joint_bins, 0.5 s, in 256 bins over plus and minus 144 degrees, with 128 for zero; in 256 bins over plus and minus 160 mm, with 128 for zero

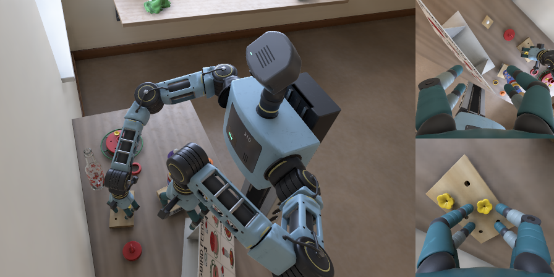R joints 78 18 -108 71 -95 66 108, 515 -81 32, 0 0 -100, -61 79 0, 35, tips 18 -26 131, 19 26 131, -19 25 131, -19 -26 131. L joints 125 50 -94 113 -60 102 7, 381 170 409, 0 0 -100, 52 -86 0, 72, tips 19 44 131, 19 -44 131, -19 -44 131, -19 44 131. Torso joints 695. Base. Camera 539 503 1162, -32 -55 -77, -91 40 10

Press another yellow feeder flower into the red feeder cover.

128 128 128 128 128 128 128 42 128 135 128 128 121 128 128 122 128 128 134 128 128 128 128 128 128 128 128 164 128 128 128 128 128 128 128 128 128 128 128 128 128 128 128 128
